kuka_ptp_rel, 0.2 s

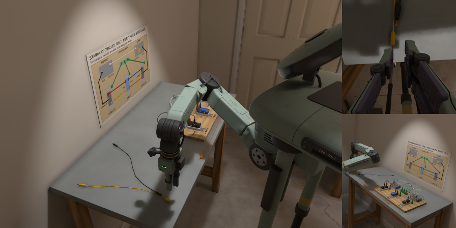R joints 3 111 -74 125 -65 91 97, 386 330 86, 2 0 -100, 46 -89 1, 17. Torso joints 619. Base. Camera -180 715 823, 69 -48 -54, -58 -81 -2

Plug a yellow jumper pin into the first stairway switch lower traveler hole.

PTP_REL {A1 -1.60, A2 -0.14, A3 -1.27, A4 -0.38, A5 -0.33, A6 -0.78, A7 0.45}
